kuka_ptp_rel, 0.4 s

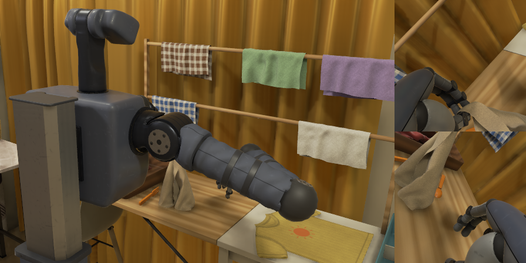R joints 1 73 -15 129 73 -43 -6, 420 -237 122, 13 13 -98, 68 71 18, 41, tips 15 19 125, 24 75 126, 6 75 125, -10 40 66, -21 39 60. L joints 76 27 -78 129 36 -87 71, 455 -20 226, 19 -9 -98, -89 41 -21, 0, tips 17 -42 122, 23 -57 125, 6 -56 124, -10 -43 56, -22 -42 51. Torso joints 701. Base. Camera -715 -689 680, 86 43 -28, 46 -89 4

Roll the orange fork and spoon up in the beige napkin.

R: PTP_REL {A1 -5.14, A2 2.55, A3 2.63, A4 -2.43, A5 12.00, A6 8.49, A7 -14.21}
R: GRIP(45.2)
L: PTP_REL {A1 4.51, A2 -1.60, A3 2.98, A4 1.00, A5 1.43, A6 -0.75, A7 0.11}
SET_torso({t1 1.7})
